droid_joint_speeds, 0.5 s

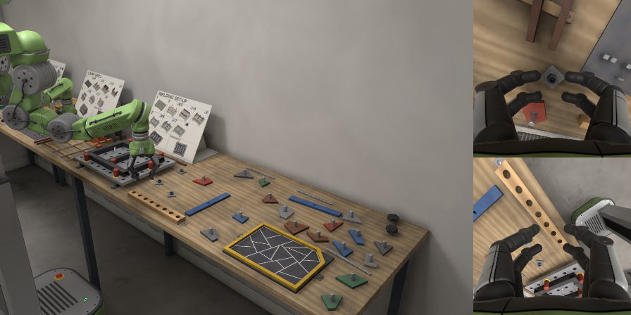R joints 59 -30 93 49 121 146 -82, 277 -521 154, 0 0 -100, -81 58 1, 37, tips 19 -27 147, 18 27 147, -18 26 146, -18 -26 146. L joints 33 23 33 38 38 -115 -68, 527 484 27, -1 0 -100, -29 96 0, 33, tips 18 25 129, 18 -24 130, -18 -23 129, -18 23 129. Torso joints 792. Base. Camera -581 -1716 873, 69 59 -41, 65 -76 0

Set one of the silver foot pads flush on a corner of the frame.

[0.00, 0.00, 0.00, 0.00, 0.00, 0.00, 0.00, 0.71, 0.000, 0.000, 0.000, 0.000, 0.000, 0.000, 0.000, 0.000, 0.000, 0.000, 0.000, 0.000, 0.00, 0.07, -0.16, -0.06, -0.11, 0.20, -0.09, 0.74, 0.000, 0.002, 0.002, 0.000, -0.003, 0.002, 0.000, -0.005, 0.003, 0.000, 0.005, 0.003, 0.000, 0.000, 0.000, 0.000]
